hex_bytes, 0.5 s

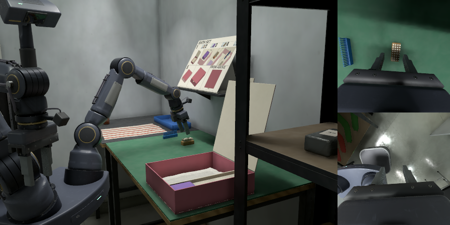R -321 267 657, 0 100 0, -29 0 -96, 51. L 76 386 1526, 28 95 14, 46 -1 -89, 53. Base. Camera 1262, 0 18 98, 100 3 0

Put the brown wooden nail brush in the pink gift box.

8008008008008008008A47C68428C28127E980785B800800800
